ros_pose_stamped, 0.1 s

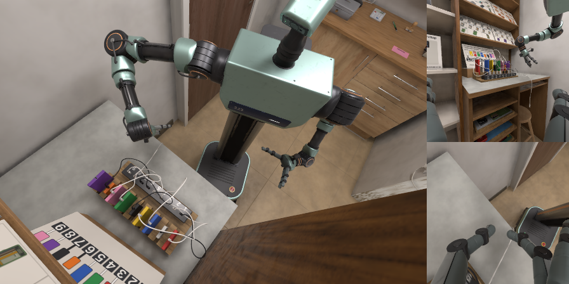R 229 -430 986, -38 -22 -90, -54 84 2, 59, tips 0 -13 146, 12 104 128, -12 23 147. L 165 169 947, 56 -80 20, -81 -58 -5, 126, tips 0 96 132, 12 -103 128, -12 -103 128. Base. Camera 585 -100 1848, -44 -3 -90, -31 94 12
right_pose: {position: {x: 0.2290, y: -0.4298, z: 0.9861}, orientation: {x: 0.279, y: -0.934, z: 0.054, w: 0.218}}
right_gripper: {position: 0.0589}
right_thumb: {thumb_x: 0.0000, thumb_y: -0.0128, thumb_z: 0.1460}
right_index: {index_x: 0.0115, index_y: 0.1035, index_z: 0.1283}
right_middle: {middle_x: -0.0115, middle_y: 0.0229, middle_z: 0.1466}
left_pose: {position: {x: 0.1649, y: 0.1693, z: 0.9474}, orientation: {x: 0.553, y: -0.306, z: 0.695, w: 0.342}}
left_gripper: {position: 0.1261}
left_thumb: {thumb_x: 0.0000, thumb_y: 0.0961, thumb_z: 0.1324}
left_index: {index_x: 0.0115, index_y: -0.1033, index_z: 0.1280}
left_middle: {middle_x: -0.0115, middle_y: -0.1033, middle_z: 0.1280}
base: {forward: 0.0000, left: 0.0000, turn_left: 0.000}

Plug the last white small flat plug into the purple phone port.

right_pose: {position: {x: 0.1916, y: -0.4059, z: 0.9576}, orientation: {x: 0.199, y: -0.955, z: 0.059, w: 0.212}}
right_gripper: {position: 0.0581}
right_thumb: {thumb_x: 0.0000, thumb_y: -0.0126, thumb_z: 0.1460}
right_index: {index_x: 0.0115, index_y: 0.1036, index_z: 0.1283}
right_middle: {middle_x: -0.0115, middle_y: 0.0228, middle_z: 0.1467}
left_pose: {position: {x: 0.1647, y: 0.1692, z: 0.9472}, orientation: {x: 0.553, y: -0.307, z: 0.695, w: 0.342}}
left_thumb: {thumb_x: 0.0000, thumb_y: 0.0960, thumb_z: 0.1325}
left_index: {index_x: 0.0115, index_y: -0.1034, index_z: 0.1279}
left_middle: {middle_x: -0.0115, middle_y: -0.1034, middle_z: 0.1279}
base: {forward: 0.0000, left: -0.0001, turn_left: 0.000}
